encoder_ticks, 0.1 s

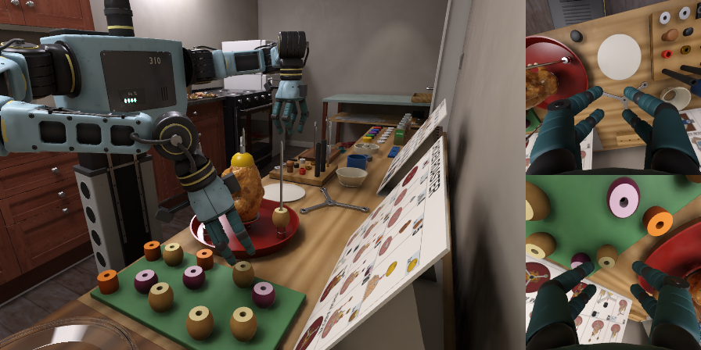R joints 77 47 -90 101 78 -60 -88, 526 -124 893, 24 30 -92, -80 61 -1, 49, tips 18 -33 131, 19 33 131, -19 33 131, -19 -33 131. L joints 99 71 -90 122 97 -96 -43, 397 267 1021, 0 0 -100, 7 100 0, 27, tips 18 21 131, 19 -22 131, -19 -21 131, -19 21 131. Torso joints 702. Base. Camera 855 -477 1197, -57 75 -34, 80 60 -2
2926,2582,1022,3192,2935,1368,1046,49,18,-33,131,19,33,131,-19,33,131,-19,-33,131,3171,2857,1029,3440,3151,959,1563,27,18,21,131,19,-22,131,-19,-21,131,-19,21,131,702,0,0,2048

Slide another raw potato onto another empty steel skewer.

2916,2609,1016,3217,2882,1374,1159,50,18,-33,131,19,34,131,-19,32,131,-19,-33,131,3171,2856,1029,3440,3150,959,1563,26,18,21,132,19,-21,132,-19,-21,132,-19,21,131,702,0,0,2048
